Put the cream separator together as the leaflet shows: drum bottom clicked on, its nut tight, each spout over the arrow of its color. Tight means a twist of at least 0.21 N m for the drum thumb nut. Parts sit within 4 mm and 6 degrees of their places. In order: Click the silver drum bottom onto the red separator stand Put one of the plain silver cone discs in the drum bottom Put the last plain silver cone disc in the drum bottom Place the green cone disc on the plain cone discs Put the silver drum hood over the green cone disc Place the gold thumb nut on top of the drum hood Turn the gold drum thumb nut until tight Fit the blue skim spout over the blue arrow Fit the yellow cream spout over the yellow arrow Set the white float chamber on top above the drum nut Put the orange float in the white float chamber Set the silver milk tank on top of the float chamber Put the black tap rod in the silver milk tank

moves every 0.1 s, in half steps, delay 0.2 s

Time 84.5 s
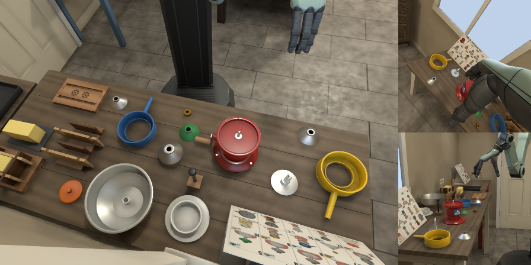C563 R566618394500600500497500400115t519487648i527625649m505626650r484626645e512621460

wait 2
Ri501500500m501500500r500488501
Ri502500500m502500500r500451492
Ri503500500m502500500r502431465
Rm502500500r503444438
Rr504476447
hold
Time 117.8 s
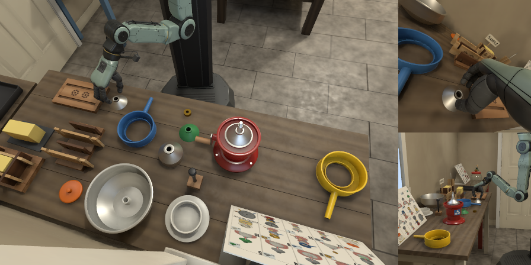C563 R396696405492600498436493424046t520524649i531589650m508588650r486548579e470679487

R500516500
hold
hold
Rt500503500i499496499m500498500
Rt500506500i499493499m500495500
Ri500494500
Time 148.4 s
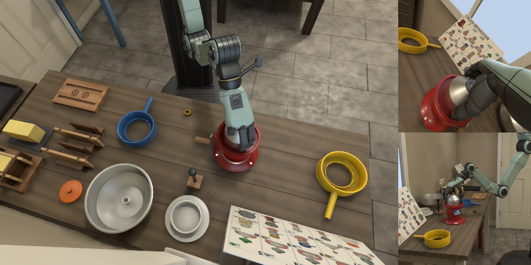C563 R522668340501600495520495402091t519500649i531610650m508611650r486552568e490663437

Rt500499500
Rt500497500i500503500m500503500
Rt500494500i499508500m500507500r500499503
Rt500492500i499507501m500509500r500499506
Rt500494500m500508500r500499506
Ri500503500m500504500r500499507
Rr500499506
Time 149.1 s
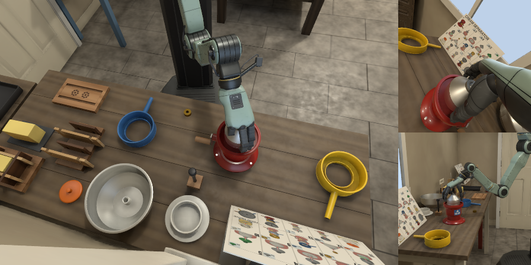C563 R522668340501600495520495402108t519492649i530619650m508619650r486550571e490663437

hold
R500488500
R500474500r500500501
R500458500
R500444500
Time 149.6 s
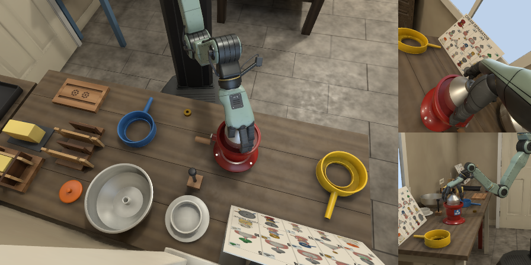C563 R522667340501600495520495402114t519490648i531622650m508623650r486548579e490663437

R500438500
R500440500
R500452500
R500468500
R500484500
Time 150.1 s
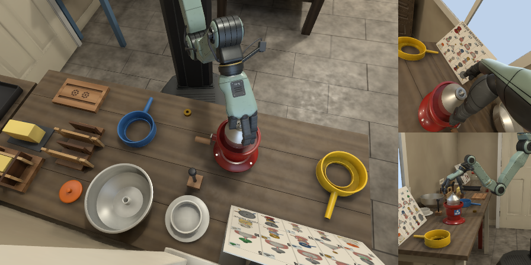C563 R522652340501600495520495402114t519490648i531622650m508623650r486548580e492657429

hold
R498498500
hold
R500500500
hold
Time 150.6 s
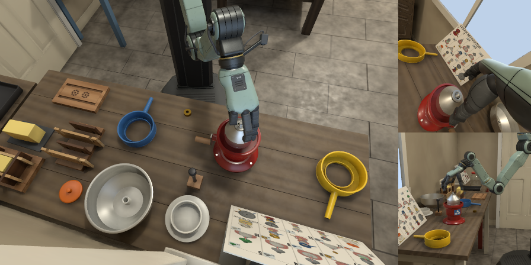C563 R522648340501600495520495402114t519490648i531622650m508623650r486548580e493655427

R497494504t500505500i500497500m500496500
R493480507t500508500i500493500m500493500
R477480521t500510500i500491500m500490500
R458494540502502500500t500510500i500490500m500490500
R441510556502504500500t500510500i500490500m500490500
R434524563502504500500t500511500i500490500m500490500
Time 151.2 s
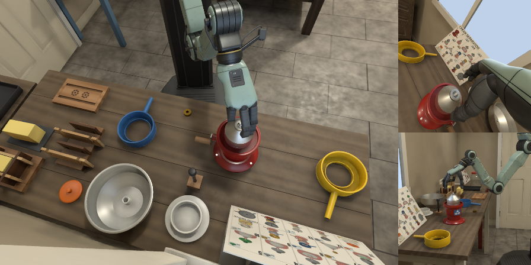C563 R520645342501600495520495402098t519498649i530614650m508615650r486548580e492655426

R432536565504504501500t500511500i500490500m500490500
R434540563504504501500t500511500i500490500m500489500
R434544563504504501500t500510500i500490500m500489500
R434548561504504503500t501500500i501500500m500499500
R439552560504504503500t500506499i500497499m500497499r500500498
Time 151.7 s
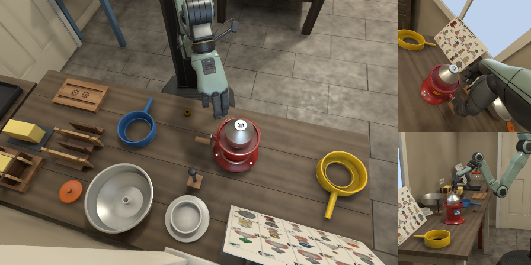C563 R502651359501600496516496401064t519515649i530598650m508598650r486548580e483666439

R441556558504504501500t499500500i500496500m500497500r501500500
R443562554504504501500t500503500m500495500r500500501
R446568551504504501500t500504500i500498500m500498500r500500501
R453574546t501513498i500495499m500495499r500500497
R460582539502502500500t500501500i500499500m500499500r499500500
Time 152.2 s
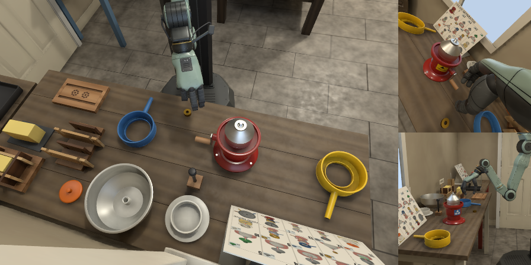C563 R485666375500600498513498401051t519520648i531591650m508591650r487548579e474675461

R469586530r500500501
R479584521502502502500i500502500
R488572512i500501500
R495554505t500499500m500501500
R498532502
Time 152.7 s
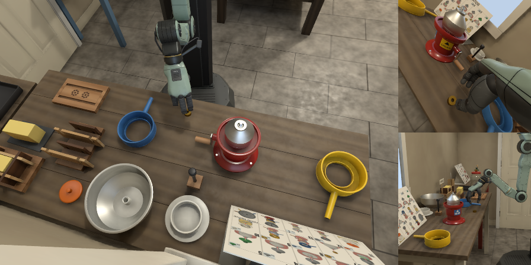C563 R475689385500600500511500401046t519524648i531589650m508589650r487548580e473679486

hold
hold
R500500500
hold
R500506500
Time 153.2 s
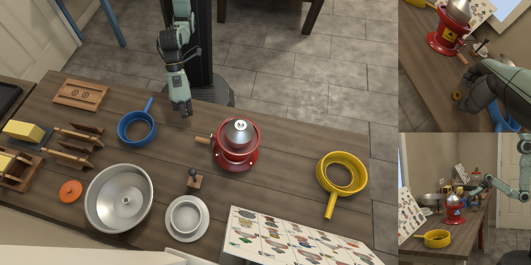C563 R475696386500600500510500401048t519523648i531590650m508590650r487548580e473679491

R500516500
R500524500
R500528500
R500528500
R500526500
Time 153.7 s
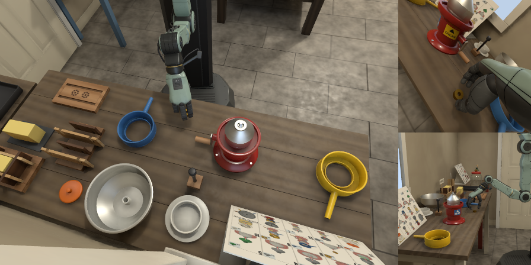C563 R475700386500600500510500401048t519523648i531590650m508590650r487548580e473679493

R500520500
hold
hold
hold
Rt500503500i500497500m500497500
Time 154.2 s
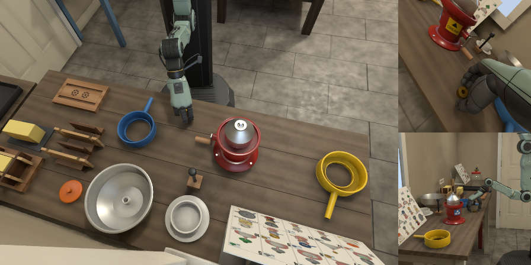C563 R475705386500600500510500401048t519523648i531590650m508590650r487548580e473679495

Rt500504500i500495500m500496500
Rt500504500i500495500m500496500
Rt500504500i500495500m500496500
Ri500495500m500496500
Rt500503500i500495500m500496500
Rt500503500i500495500m500496500
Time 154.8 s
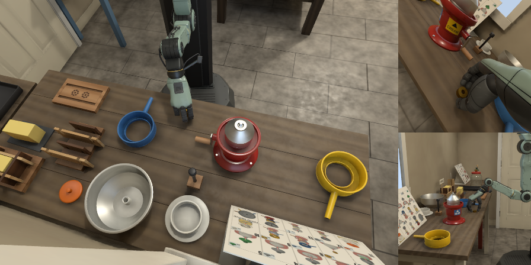C563 R475705386500600500510500401038t519528648i531584650m508585650r487548580e473679495

Rt500503500i500495500m500496500
Rt500503500i500495500m500496500
Rt500504500i500499500m500496500
Rt500499500m500496500
Rm500496500
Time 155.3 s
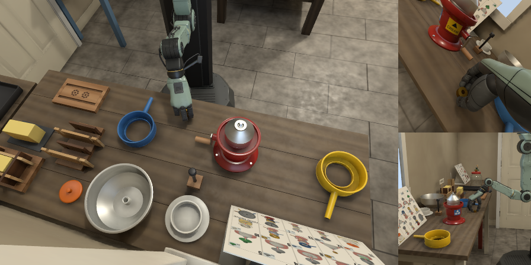C563 R475705386500600500510500401027t520531648i531576650m508578650r487548580e473679495

Rt500504499i500497499m500500499
Rt501509498i499495499m500499499r500500497
Rt500508499i500496499m500500499r500500496
Rm500498499
Rt501507499i499496499r500500497
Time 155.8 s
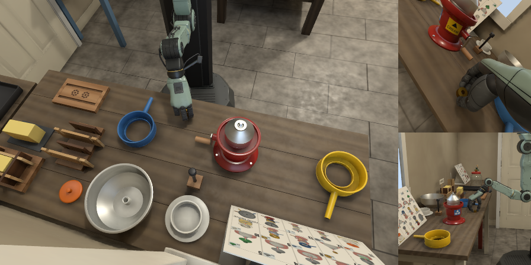C563 R475705386500600500510500401025t520532648i531576650m508576649r487548579e473679495

R500490500r500500497
R500474500r500500497
R502450498r500501497
R505426495r500501497
R512408488t501508498i500495498m500497499r500501497
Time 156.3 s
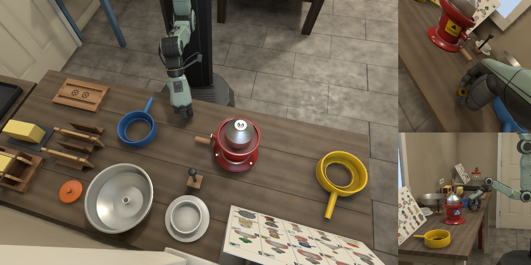C563 R475703386500600500510500401024t519533649i531576650m508576649r487548573e473679494

R519402481500498500500t501509498r500501497
R528404472t501510498i499494499m500496499
R538408463502498498500r500501498
R547414456502496498500r500502499
R552422449502496500500
